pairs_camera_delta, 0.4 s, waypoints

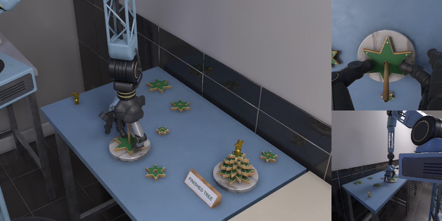R -122 99 1497, 0 83 56, -58 -46 67, 54, tips 0 -40 165, 30 96 176, 0 37 168, -30 96 176. Camera 971, -1 -82 -57

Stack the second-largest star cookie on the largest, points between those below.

position x=+7 y=-39 z=+15 rotation rx=+0.0 ry=-0.4 rz=-0.3 grip=+2 thumb thumb_x=+0 thumb_y=-1 thumb_z=+1 index index_x=+0 index_y=+17 index_z=-10 middle middle_x=+0 middle_y=+1 middle_z=-1 ring ring_x=+0 ring_y=+17 ring_z=-10
